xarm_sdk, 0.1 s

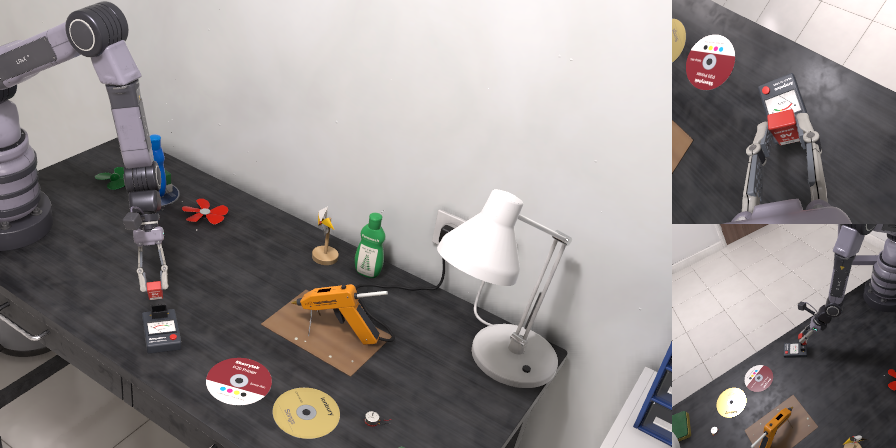R 334 -345 101, 10 -56 -82, -100 -4 -9, 25. Camera 380 -1561 1060, 20 81 -55, 98 -17 10
arm.set_servo_cartesian([334.2, -345.0, 100.9, -173.8, -34.5, -91.3])
arm.set_gripper_position(234)

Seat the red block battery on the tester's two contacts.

arm.set_servo_cartesian([342.4, -356.9, 104.9, -179.3, -43.4, -83.8])
arm.set_gripper_position(123)
